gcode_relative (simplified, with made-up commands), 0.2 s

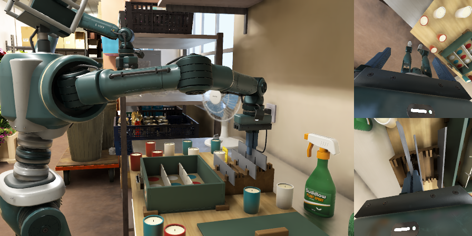R 543 -417 142, 0 0 -100, -90 44 0, 3. L 395 138 332, 0 0 -100, 0 -100 0, 110. Base. Camera -236 -1016 407, 61 78 -16, 79 -62 1

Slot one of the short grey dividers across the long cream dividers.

T1 G91 G1 X-7.1 Y8.6 Z24.6 A0.0 B0.0 C4.0 S0.1
